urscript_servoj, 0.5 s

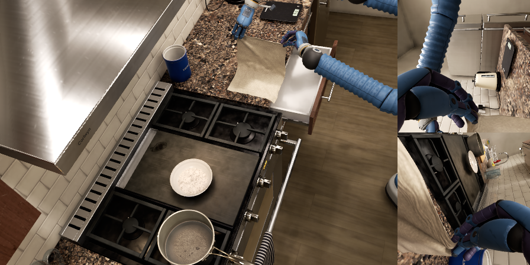R joints 106 60 -84 50 105 -66 -66, 889 -795 1124, 31 -27 -91, 71 71 3, 0, tips 11 39 143, 23 43 142, 6 50 144, -11 41 137. L joints 95 -22 -81 44 148 -34 -108, 728 -628 1114, 34 -76 -56, 63 63 -47, 0, tips 13 -38 144, 23 -46 141, 6 -50 144, -10 -42 137. Torso joints 308. Camera 1418 565 2310, -9 -61 -79, -92 36 -17
servoj([1.8428, 1.0531, -1.4616, 0.8668, 1.8348, -1.1488, -1.1533]) # right
rq_move(255) # right
set_thumb([0.011, 0.039, 0.143]) # right
set_index([0.023, 0.043, 0.142]) # right
set_middle([0.006, 0.050, 0.144]) # right
set_ring([-0.011, 0.041, 0.137]) # right
servoj([1.6614, -0.3821, -1.4224, 0.7725, 2.5760, -0.5905, -1.8858]) # left
rq_move(255) # left
set_thumb([0.013, -0.038, 0.144]) # left
set_index([0.023, -0.046, 0.141]) # left
set_middle([0.006, -0.050, 0.144]) # left
set_ring([-0.010, -0.042, 0.137]) # left
set_torso([0.308])

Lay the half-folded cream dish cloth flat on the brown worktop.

servoj([1.8214, 0.9897, -1.5091, 0.8346, 1.7559, -1.1579, -1.1372]) # right
rq_move(254) # right
set_thumb([0.017, 0.062, 0.139]) # right
set_index([0.019, 0.032, 0.136]) # right
set_middle([0.005, 0.038, 0.138]) # right
servoj([1.5846, -0.3564, -1.3882, 0.7626, 2.5950, -0.6165, -1.9656]) # left
set_thumb([0.016, -0.062, 0.139]) # left
set_index([0.020, -0.035, 0.137]) # left
set_middle([0.005, -0.041, 0.139]) # left
set_ring([-0.010, -0.043, 0.137]) # left
